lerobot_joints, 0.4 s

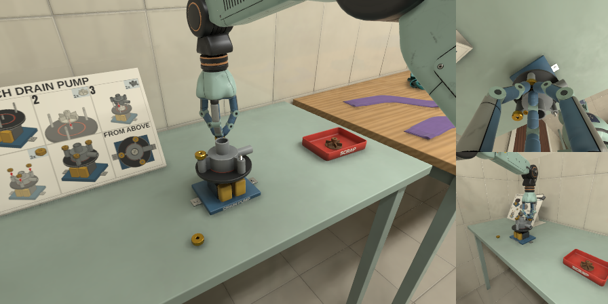R joints -30 33 61 -6 76 162, 519 287 147, -1 -1 -100, -66 -75 1, 6, tips 0 -12 147, 9 6 146, -8 7 146. Torso joints 155. Camera -51 311 422, 86 -6 -51, -10 -99 -5
{"j1.pos": -29.7, "j2.pos": 33.5, "j3.pos": 61.0, "j4.pos": -5.9, "j5.pos": 76.3, "j6.pos": 162.1, "grip.pos": 4, "thumb_x.pos": 0.0, "thumb_y.pos": -12.2, "thumb_z.pos": 146.7, "index_x.pos": 9.3, "index_y.pos": 5.5, "index_z.pos": 146.1, "middle_x.pos": -7.5, "middle_y.pos": 6.8, "middle_z.pos": 146.1, "t1.pos": 155.2}

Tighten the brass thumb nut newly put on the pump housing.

{"j1.pos": -29.9, "j2.pos": 33.1, "j3.pos": 60.8, "j4.pos": -6.1, "j5.pos": 76.7, "j6.pos": 139.5, "grip.pos": 24, "thumb_x.pos": 0.0, "thumb_y.pos": -24.2, "thumb_z.pos": 146.7, "index_x.pos": 20.6, "index_y.pos": 13.2, "index_z.pos": 146.8, "middle_x.pos": -22.9, "middle_y.pos": 12.3, "middle_z.pos": 147.0, "t1.pos": 155.2}
